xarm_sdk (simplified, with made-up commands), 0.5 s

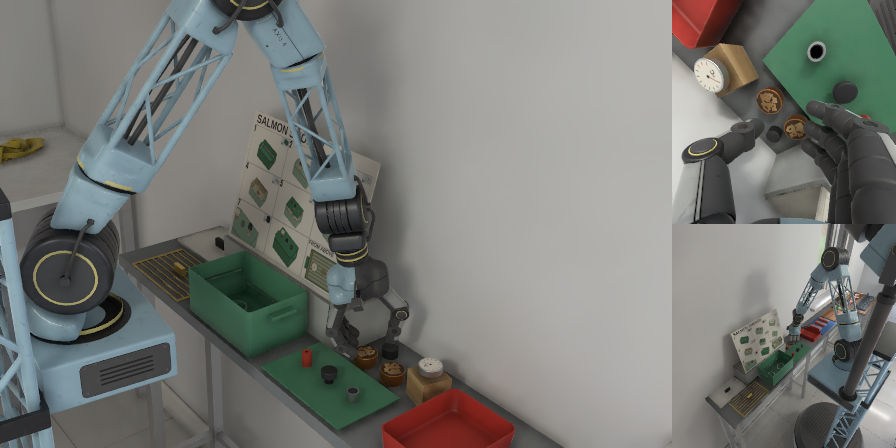R 574 -81 92, 23 -7 -97, -77 60 -22, 53, tips 0 -39 176, 30 37 178, 0 37 178, -30 37 178. Camera -201 -1145 929, 49 76 -42, 85 -53 3
arm.set_servo_cartesian([574.2, -81.4, 92.0, -167.1, 5.0, -126.6])
arm.set_gripper_position(295)
arm.move_thumb(0.0, -39.1, 175.5)
arm.move_index(30.3, 37.0, 178.1)
arm.move_middle(0.0, 37.0, 178.1)
arm.move_ring(-30.3, 37.0, 178.1)

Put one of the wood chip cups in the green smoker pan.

arm.set_servo_cartesian([584.5, -62.0, 65.7, -177.4, -1.1, -109.6])
arm.set_gripper_position(297)
arm.move_thumb(0.0, -38.3, 175.4)
arm.move_index(30.3, 36.5, 178.1)
arm.move_middle(0.0, 36.5, 178.1)
arm.move_ring(-30.3, 36.5, 178.1)
